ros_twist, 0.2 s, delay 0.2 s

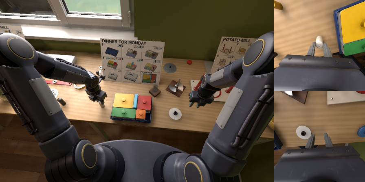R 419 -299 103, 0 0 -100, -1 -100 0, 32. L 413 268 71, 0 0 -100, -41 -91 0, 27. Base. Head 5 57. Camera 43 6 798, 54 5 -84, 9 -100 0

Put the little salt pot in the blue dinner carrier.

right_twist: {linear: {x: 0.000, y: 0.000, z: 0.000}, angular: {x: 0.00, y: 0.00, z: 0.00}}
right_gripper: {position: 0.032}
left_twist: {linear: {x: 0.002, y: 0.001, z: 0.072}, angular: {x: 0.00, y: 0.00, z: 0.00}}
left_gripper: {position: 0.000}
cmd_vel: {linear: {x: 0.000, y: 0.000}, angular: {z: 0.00}}
head: {pan: 0.00, tilt: 0.00}
